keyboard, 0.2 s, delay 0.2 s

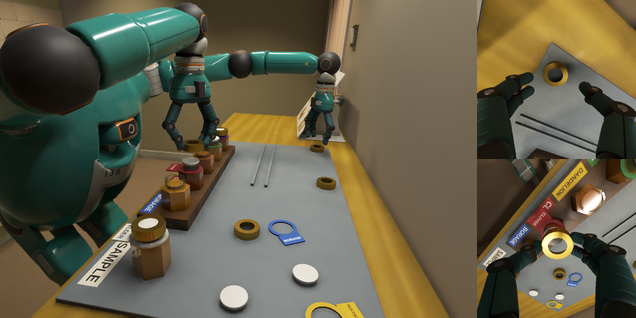R -98 191 601, 0 100 0, 78 0 63, 38, tips 0 -28 145, 12 28 146, -12 28 146. L 277 270 935, -2 100 0, 32 1 -95, 68, tips 0 43 145, 12 -42 147, -12 -42 147. Base. Camera 330, 1 36 93, 100 -2 0

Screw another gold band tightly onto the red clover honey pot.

R> f2 q1 x15
